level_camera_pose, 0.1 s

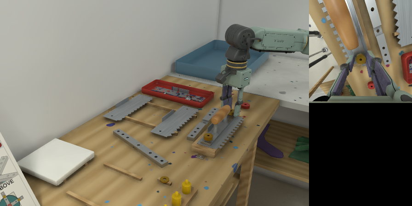R 261 487 988, 0 100 0, -61 0 79, 32. Base. Camera 1366, 0 43 90, 100 0 0
R565622497500600500439500579032 B500500500

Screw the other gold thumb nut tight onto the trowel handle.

R565622497500600500409500542032
